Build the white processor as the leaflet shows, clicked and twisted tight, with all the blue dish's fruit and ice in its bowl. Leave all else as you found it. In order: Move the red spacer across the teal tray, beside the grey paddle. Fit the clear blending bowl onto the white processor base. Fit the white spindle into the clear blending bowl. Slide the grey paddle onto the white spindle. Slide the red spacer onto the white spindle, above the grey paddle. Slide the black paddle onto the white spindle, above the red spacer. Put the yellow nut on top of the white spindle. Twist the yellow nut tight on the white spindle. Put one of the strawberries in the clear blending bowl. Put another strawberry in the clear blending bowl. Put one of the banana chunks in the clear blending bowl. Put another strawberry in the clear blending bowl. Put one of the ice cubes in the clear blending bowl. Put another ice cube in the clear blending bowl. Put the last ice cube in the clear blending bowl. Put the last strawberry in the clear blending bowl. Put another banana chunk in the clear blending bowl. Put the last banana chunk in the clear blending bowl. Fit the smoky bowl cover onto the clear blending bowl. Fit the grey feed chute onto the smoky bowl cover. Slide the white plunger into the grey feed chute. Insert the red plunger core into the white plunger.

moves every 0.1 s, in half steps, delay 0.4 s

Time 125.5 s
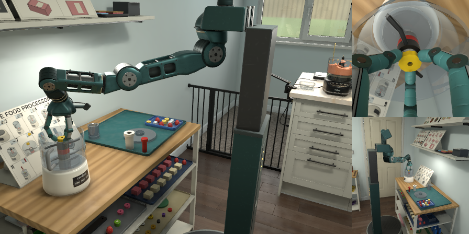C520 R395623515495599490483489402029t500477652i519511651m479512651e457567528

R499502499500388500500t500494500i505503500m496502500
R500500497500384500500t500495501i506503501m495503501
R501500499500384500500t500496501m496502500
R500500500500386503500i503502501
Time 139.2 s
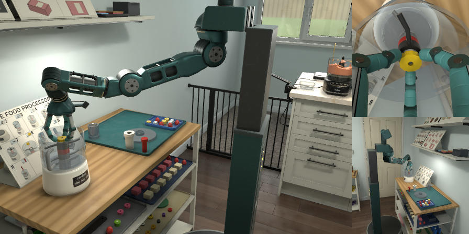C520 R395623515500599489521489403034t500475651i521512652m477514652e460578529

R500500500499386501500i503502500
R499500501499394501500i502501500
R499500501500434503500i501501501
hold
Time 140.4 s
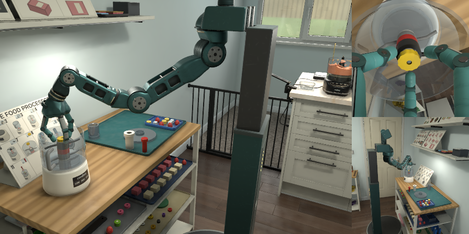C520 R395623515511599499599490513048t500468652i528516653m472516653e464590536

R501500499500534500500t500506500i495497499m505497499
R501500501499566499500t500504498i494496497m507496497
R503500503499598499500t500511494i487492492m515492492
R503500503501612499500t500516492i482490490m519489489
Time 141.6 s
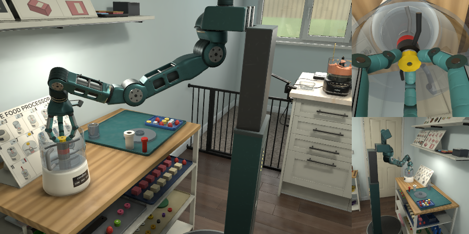C520 R395623515499599489522489403028t500477651i518510651m480512652e459575528

hold
R503496506499494499500t500514494i484490491m518489490
R501496504499488499500t500506497i493495496m509495496
R500498506500478500500t500499500i500500501m501500500
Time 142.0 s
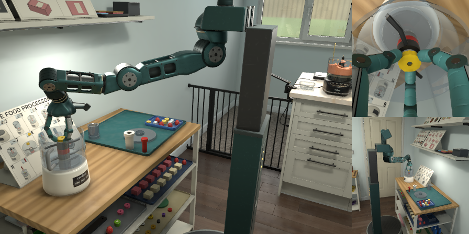C520 R395623515495599491481490402028t500477651i518511651m480512652e456566527

R500498506499464501500t500499500i501500500m499500500
R500498503497432500500t500498500i501500500m499501500
R499500501499400499500t500497500i501500499m499500499
R499500501500386500500t500496500i502501499m498501499
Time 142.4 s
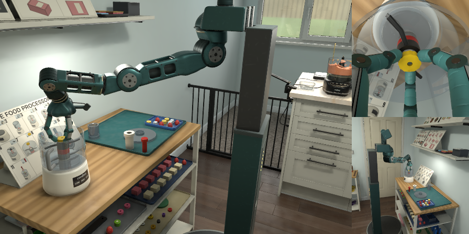C520 R395623515496599490486490401030t500476651i519511651m479512652e457568528

R500500497500384503500t500495500i506503500m495503499
R500500497499386501500t500496501i506504501m495503500
R500500500500386500500t500497501
R499500501500386500500t500498501m499500501
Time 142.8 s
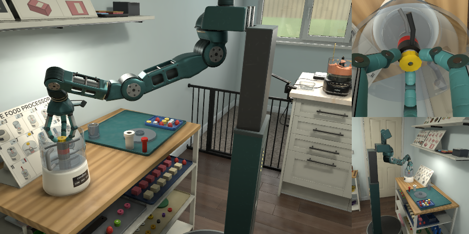C520 R395623515503599489541489410035t500474651i521512652m476514652e461581530

R497500500499394501500
R499500499499434501500
R500500500499476501500
hold
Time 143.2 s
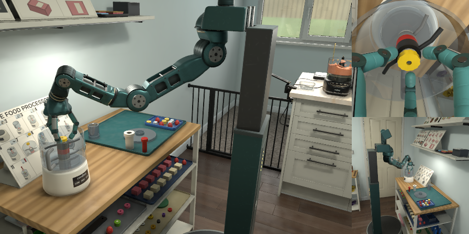C520 R395623515510599495596489473047t500469652i527515652m472516652e464589534

hold
R500500503500506500500t500503500i498499500m503498500
R500500503500512500500t500508500i493496500m508496500
R500500503500522500500t500512500i490494500m511494500
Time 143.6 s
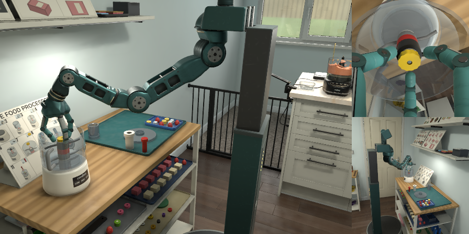C520 R395623515511599498599489513047t500468653i527516652m472516653e464590536

R500500500500534500500t500503500i498499500m502499500
R503500500501566499500t500505497i495497497m507496496
R503500503501596499500t500512494i487493493m515491491
R503500503500610500500t500516492i482490490m519489489
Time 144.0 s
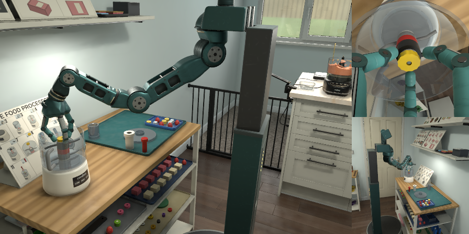C520 R395623515511599498599490507037t500474653i523513652m477514653e464590536

R503498503500614500500t500517492i483490490m520488489
R503498503500614500500
R503498503501614499500
R503498503501608499500
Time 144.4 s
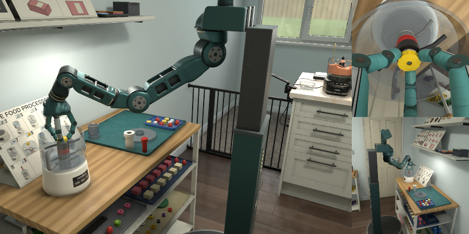C520 R395623515508599492588489453029t500476652i518511651m480512651e463587532

R501498504501600499500
R501496504500570500500
R503496506500532500500
hold
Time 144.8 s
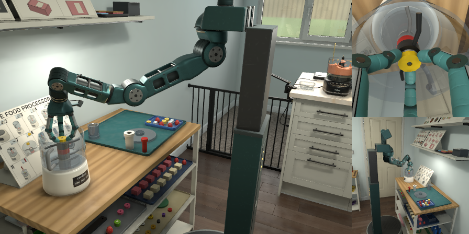C520 R395623515500599489522489403028t500477651i518510650m480512651e459575528

hold
R503498506499494499500t500514494i485491492m518489491
R500498506499488499500t500506498i493496497m508495497
R500498506500478500500t500499500i500500501m501500500
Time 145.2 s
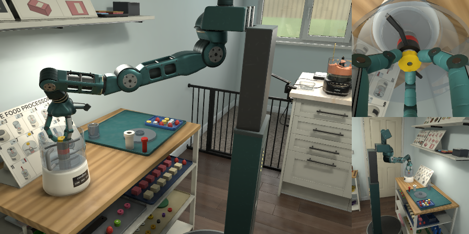C520 R395623515495599491481490402028t500477651i518511650m480512651e456566528

R501498504499464501500t500499500i501500500m499500500
R500498503497432500500t500498499i501500499m499501499
R499500501499402499500t500497500i501501499m499500499
R499500501500386500500t500496500i502501499m498501499
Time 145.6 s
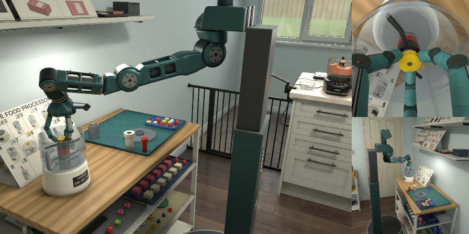C520 R395623515496599490486490401030t500476652i519511651m479512652e457567528

R500502497500384500500t500495501i505503501m496502500
R500500497499384501500t500496501i506503501m495503500
R499500499499386501500t500497501m497502501
R499500501500386503500i503502501
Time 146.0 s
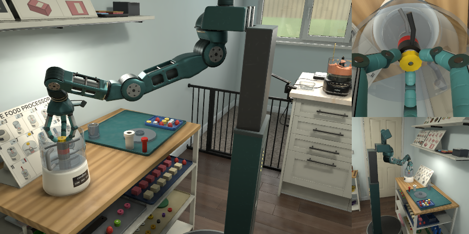C520 R395623515503599489541489409035t500474651i521512651m476514652e461581530

R499500501500394503500t500498500
R500500500499434501500t500499500
R500500500500478500500
R500500500500496500500
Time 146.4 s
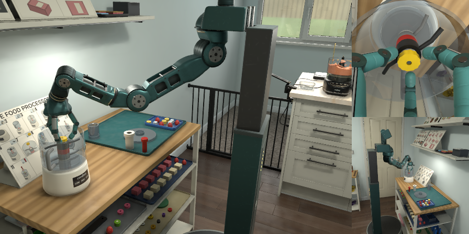C520 R395623515510599494595489473046t500469652i526515652m472516652e464589534

hold
hold
R500500503500506500500t500502500i498499500m502499500
R501500501500512500500t500508500i493496500m507496500
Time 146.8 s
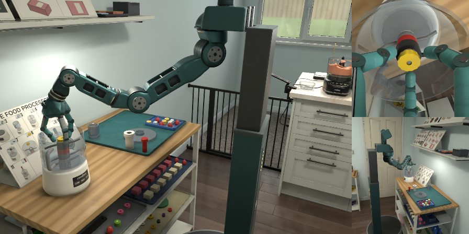C520 R395623515511599499599489513048t500468652i528516652m472516652e464590536

R500500500500520500500t500511500i490494500m510494500
R500500500500534500500t500511500i490494500m510494500
R501500501499566499500t500503499i496498498m505497498
R503500503499598499500t500509495i490494494m512493493
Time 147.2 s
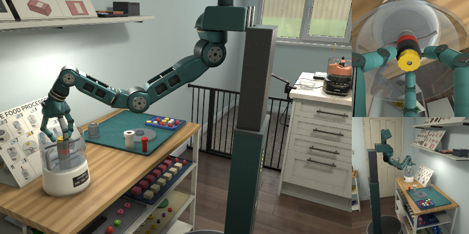C520 R395623515510599498599490510045t500469652i527515652m473516653e464590536

R503500503501612499500t500516491i482490488m520488487
R503500503501614499500i482490489m521488487
R503498503500614500500i483490490m520488488
R503496503500612500500
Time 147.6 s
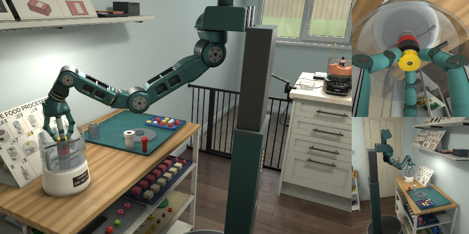C520 R395623515510599493595489472031t500476653i519511652m479512653e464588533

R501496501501608499500
R501498501501602499500
R501496504500570500500
R503496506500530500500
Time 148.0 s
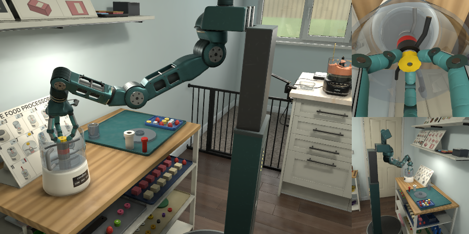C520 R395623515502599488542489410028t500477651i518510651m479512652e460579529

hold
hold
R501496504499494499500t500509496i489493494m513492493
R501496504500488500500t500502499i497498499m503498499
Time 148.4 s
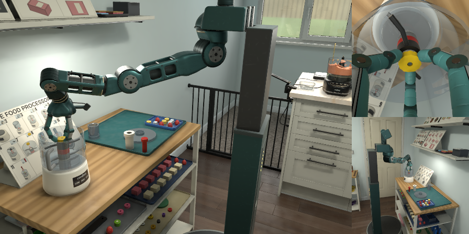C520 R395623515495599490482490402028t500477651i518511651m479512652e457566528

R500496506499480501500t500499500i501500500m499500500
R500498506499466501500t500499500i501500500
R497498503497432500500t500498500i501501500m499500500
R499500499499400499500t500497500i501500499m499500499
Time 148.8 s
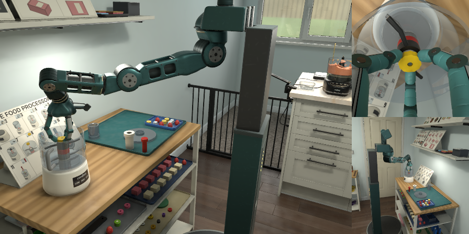C520 R395623515496599491483490402029t500477651i519511651m479512652e457567527

R500502497500386500500t500494501i505503500m496502500
R500502497500384503500t500494501i506503501m495503500
R499500499500384503500i505503501m497502500
R500498500500386500500
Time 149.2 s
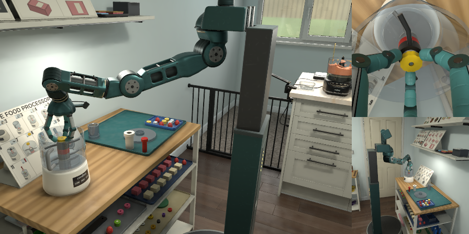C520 R395623515500599488521489403034t500475651i521512652m476514652e460577529

R499500501500386500500t500499500
R499500501499394501500t500499500i501501500
R500500500499434501500
R499500501499476501500
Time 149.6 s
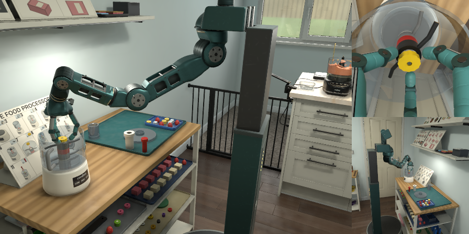C520 R395623515508599493588489453046t500469652i526515652m472516652e464588533

R500500500500496500500
hold
R500500500500502500500t500502500i498499500m502499500
R500500503500506500500t500508500i493496500m506496500
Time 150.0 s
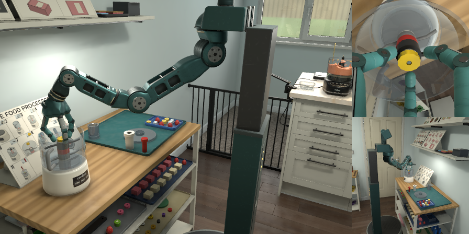C520 R395623515511599498599490512047t500468652i528516652m472516652e464590536

R501500501500512500500t500511500i490494500m510494500
R500500500500520500500t500511500i490494500m510494500
R501500499500534500500t500501499i499499499m501499499
R504500502499566499500t500507495i493496495m509495494
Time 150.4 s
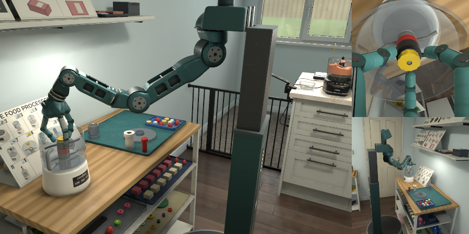C520 R395623515511599498599490512045t500469652i527515652m473515652e464590536

R503502503500596497500t500515492i485491490m518490489
R500500503501610499500
R501498501501614501500t500517493i485491492m519489490
R501498501501616501500
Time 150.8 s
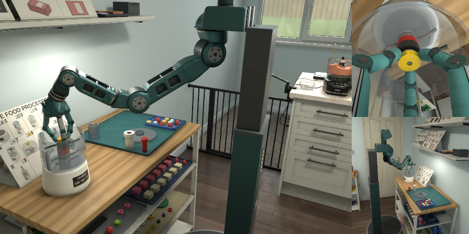C520 R395623515510599496599490490032t500474653i520511652m478512653e464590535

R500498503501614499500
R500498503500608500500m519488490
R501498504500602500500
R500498506500570500500
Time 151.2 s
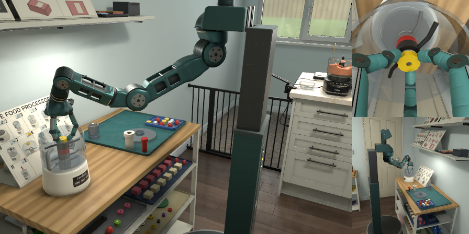C520 R395623515504599489560489421029t500476652i518510650m479512651e462582530

R501498507499530499500
Ri485491492m519488489
hold
Rt500514494i486492493m518488491
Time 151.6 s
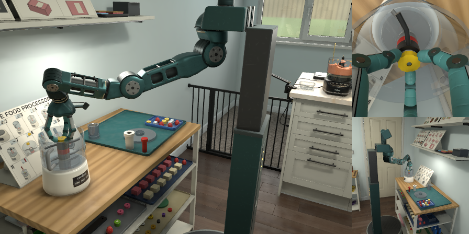C520 R395623515495599490488490401029t500476651i518510650m479512651e457567527

R500498506500496500500t500506497i494496497m508495496
R500498506500492500500t500499500i501500500m500500501
R500498506500482500500t500499500m499500500
R500498506499472499500t500498500i501501500m499500500
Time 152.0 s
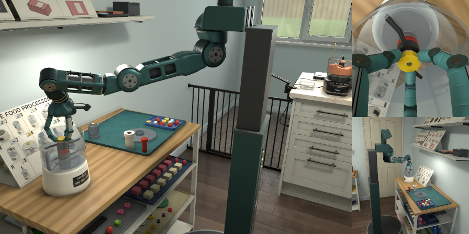C520 R395623515495599490481489402029t500477651i518511650m479512651e457566528

R499500501497442500500t500497500i501501500m499500499
R497502500497408500500t500496500i503501500m498501499
R499502499500390500500t500495501i506503501m496502500
R499500499501386501500t500496501i506503501
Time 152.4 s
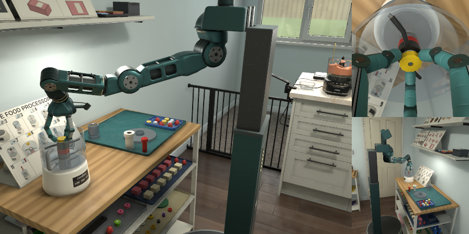C520 R395623515497599490493490401034t500475651i520512651m476514653e457569528

R500500497500386503500t500497501
R499500499499386501500
R500500500500386500500t500499500
R499500501500386500500
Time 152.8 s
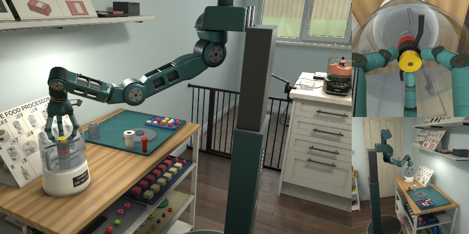C520 R395623515505599490563489423044t500470652i525515652m473515652e462583530

R500500500500420500500
R499500501499466501500
Ri501501500
hold
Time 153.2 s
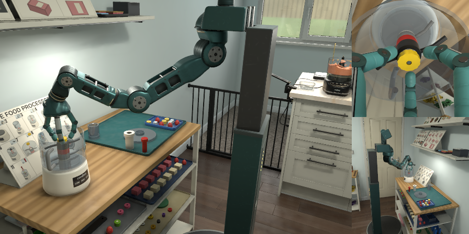C520 R395623515511599497599489498047t500468652i527516652m472516652e464590535

Rt500501500i500500501
R500500503500504500500t500507500i494497500m505497500
R500500503500510500500t500512500i490494500m510494500
R500500500500518500500t500511500i489494500m510494500
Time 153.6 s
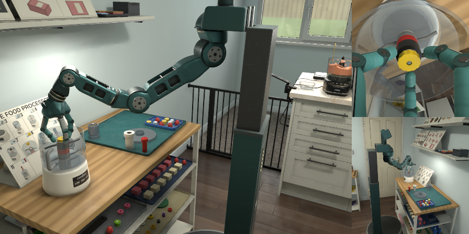C520 R395623515511599498599490513047t500468652i528516652m472516652e464590536

R501500499500526500500t500502499i497498499m502499499
R504500502501556499500t500508495i492495495m510494494
R504500502500590497500t500515492i484491490m518490489
R501500501500608500500t500517492i484491491m518489490
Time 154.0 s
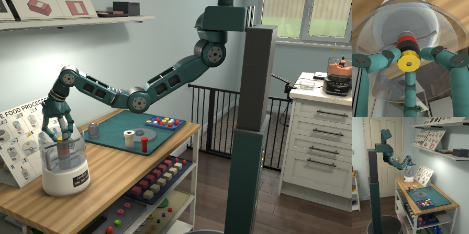C520 R395623515510599497599490505031t500476653i520511653m478512653e464590536

R503498503501614501500t500517492i484490490m519489489
R503496503500616500500
R501498501501614499500
R501498501501608499500i484491491m519488489
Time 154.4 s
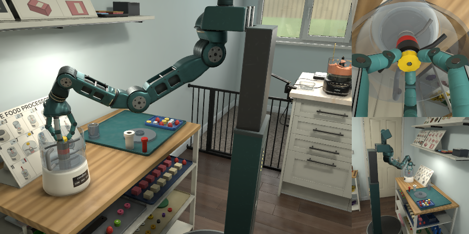C520 R395623515508599492586489449029t500476652i518510651m480512651e464588532

R501496504500604500500
R501496504500582500500
R501496504500542500500
hold
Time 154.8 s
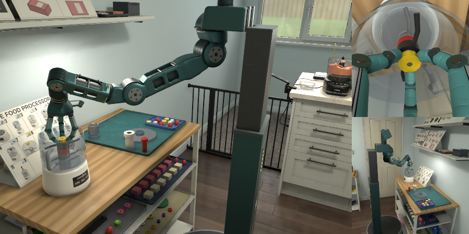C520 R395624515499599489519489402028t500477651i518510651m480512651e459576528

R501496507
hold
Ri484490491m519488489
R500496506500498500500t500509497i491494496m511493495
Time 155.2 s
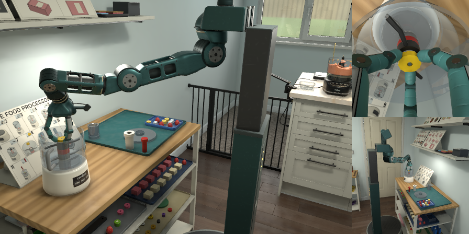C520 R395623515495599491481490402028t500477651i518510651m480512651e457566528

R500496506500494500500t500501500i499499500m501499500
R500496506500484500500t500499500i501500500m499500500
R500498506499474501500t500498499i501501499m499500499
R500500503497454500500t500497500i501500499m499500499
R497502500499424499500t500497500i501501499m499500499
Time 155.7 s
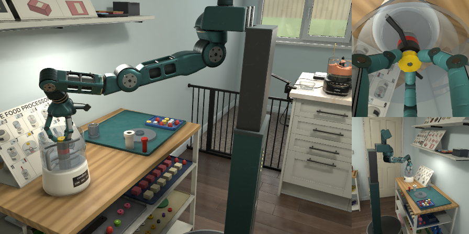C520 R395623515495599491482490402029t500477652i519511651m479512652e456566528

R497500497500402500500t500495500i505503500m497502500
R500500497499394501500t500495501i507504501m496503501
R500500500500414503500t500496501i505503501m497502501
R499500501501456501500
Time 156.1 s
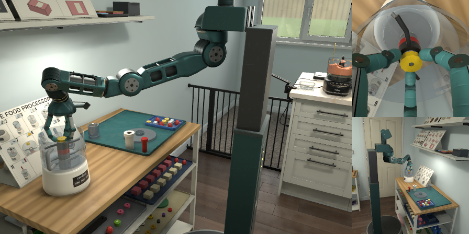C520 R395623516498599489509489401035t500474651i521512651m476514652e459575529

R500500500
Rt500499500i501500501
hold
Rt500505500i497498500m504498500
